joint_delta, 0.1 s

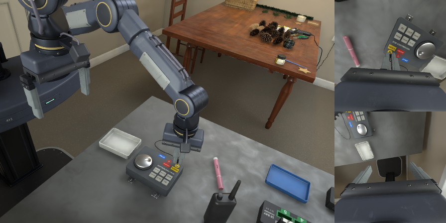R joints -34 29 -7 90 -15 72 34, 443 -51 291, 0 0 -100, 0 -100 0, 110. L joints -10 71 -17 47 -6 64 121, 657 159 63, 0 1 -100, -91 -42 -1, 5. Torso joints 512. Camera 844 -297 617, -38 69 -61, 82 56 12

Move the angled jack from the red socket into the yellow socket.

L501504500494500502500495
